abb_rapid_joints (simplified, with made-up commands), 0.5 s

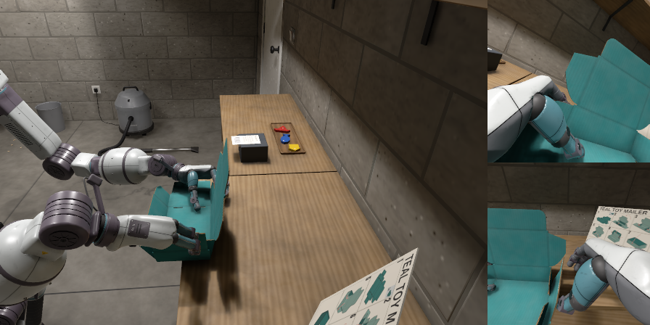R joints 37 20 13 112 38 -81 23, 725 -329 994, 23 48 -85, 96 -24 13, 79, tips 21 9 154, 30 108 155, 6 108 154. L joints 38 11 -21 88 47 -21 32, 826 -28 897, 36 -85 -38, -92 -26 -30, 57, tips 22 5 153, 29 -64 153, 6 -80 154. Torso joints 501. Base. Camera 835 -928 1568, 8 85 -51, 100 -9 1
T_ROB_R: MoveAbsJ [36.6,19.8,12.8,112.0,37.7,-81.2,23.1], v10, fine, tool0;
T_ROB_R: g_MoveTo 78.7;
T_ROB_R: Set_thumb [21.0,9.0,153.8];
T_ROB_R: Set_index [29.9,108.1,154.6];
T_ROB_R: Set_middle [5.7,108.1,154.4];
T_ROB_L: MoveAbsJ [38.4,10.9,-21.4,88.5,47.1,-21.5,32.1], v10, fine, tool0;
T_ROB_L: g_MoveTo 57.4;
T_ROB_L: Set_thumb [21.8,5.5,153.0];
T_ROB_L: Set_index [29.3,-64.2,153.1];
T_ROB_L: Set_middle [6.0,-80.5,154.2];
Set_torso [500.7];
Set_base [0.0,0.0,0.0];

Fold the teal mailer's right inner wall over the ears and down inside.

T_ROB_R: MoveAbsJ [39.3,23.2,7.8,110.0,43.1,-87.8,18.0], v80, fine, tool0;
T_ROB_R: g_MoveTo 79.3;
T_ROB_R: Set_thumb [22.3,8.1,152.9];
T_ROB_R: Set_index [30.0,108.3,154.6];
T_ROB_R: Set_middle [5.7,108.7,154.4];
T_ROB_L: MoveAbsJ [39.1,12.7,-24.1,87.1,49.4,-17.9,28.8], v40, fine, tool0;
T_ROB_L: g_MoveTo 62.2;
T_ROB_L: Set_thumb [-11.1,11.3,144.1];
T_ROB_L: Set_index [29.3,-63.1,152.6];
T_ROB_L: Set_middle [6.0,-80.2,154.4];
Set_torso [499.5];
Set_base [-0.1,0.0,0.0];
